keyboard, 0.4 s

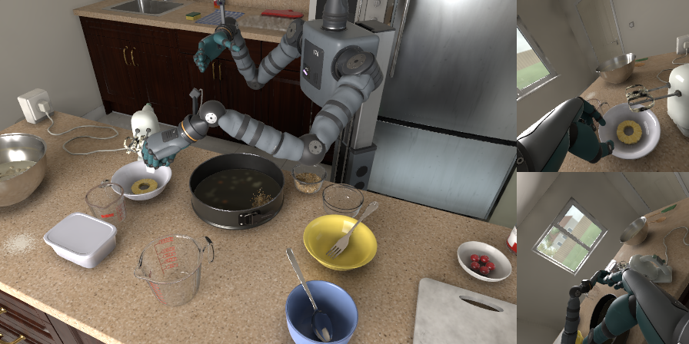R -118 380 1103, 41 9 -91, -91 16 -39, 96, tips 15 -12 123, 21 106 124, 4 106 125, -13 107 122, -28 104 102. L -268 567 807, -31 93 21, 91 22 36, 17, tips 15 -24 125, 15 -69 125, 6 -44 74, -10 -40 66, -22 -39 60. Camera 688, 0 60 80, 100 0 0

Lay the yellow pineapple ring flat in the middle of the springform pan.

R> w1 L> a33 f19 w31 i1 e1 l5 x1
